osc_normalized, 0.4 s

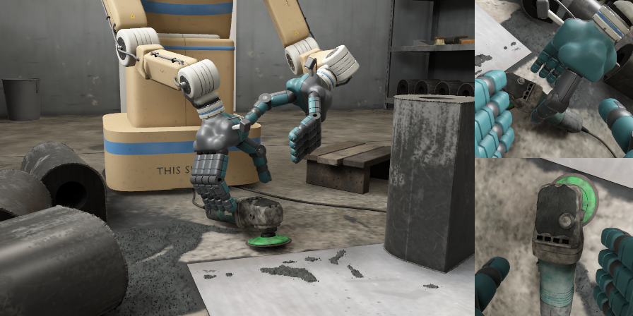R 641 46 117, 7 35 -93, 36 -88 -31, 115, tips 0 -72 180, 43 69 184, 14 69 184, -14 69 184, -43 69 184. L 606 140 242, 27 -76 -59, -74 -55 37, 115, tips 0 72 180, 43 -69 183, 14 -69 183, -14 -69 183, -43 -69 183. Camera 1699 -267 408, -94 27 -20, 27 96 1

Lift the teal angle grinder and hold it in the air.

[0.014, 0.077, -0.338, -0.132, -0.056, -0.078, -0.22, 0.000, 0.027, 0.000, 0.000, -0.036, 0.000, 0.000, -0.036, 0.000, 0.000, -0.036, 0.000, 0.000, -0.036, 0.000, 0.000, 0.000, 0.000, 0.000, 0.000, 0.000, -0.48, 0.000, 0.000, 0.000, 0.000, 0.000, 0.000, 0.000, 0.000, 0.000, 0.000, 0.000, 0.000, 0.000, 0.000, 0.000]
